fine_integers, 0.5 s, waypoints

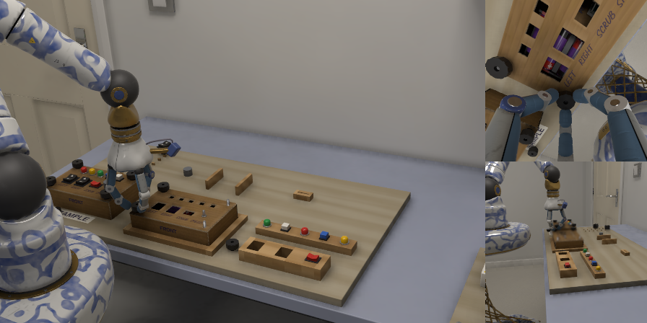R 355 -2 86, 0 0 -100, -100 -1 0, 24, tips 0 -20 146, 17 10 146, -18 9 146. Base. Camera -592 -832 766, 77 46 -44, 48 -87 -7
35538,-195,8597,-22305,22066,33,2389,0,-2028,14645,1666,965,14580,-1802,936,14629,0,0,0

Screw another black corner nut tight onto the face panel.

35486,-262,9004,-30428,7597,-30,3438,0,-2574,14643,2216,1286,14606,-2202,1236,14629,4,-2,1
